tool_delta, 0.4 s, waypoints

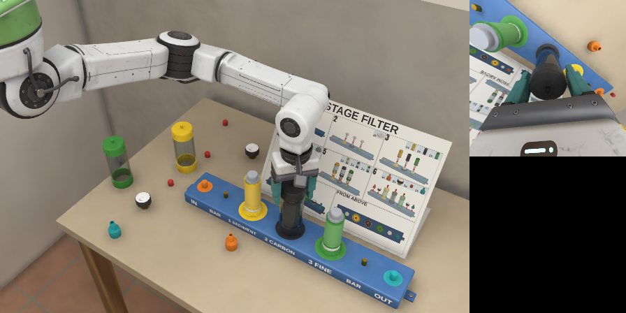R 107 845 788, 0 100 0, -98 0 -20, 68. Base. Camera 1002, -2 68 74, 100 3 0

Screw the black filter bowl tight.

R500500500500500441486 B500500500
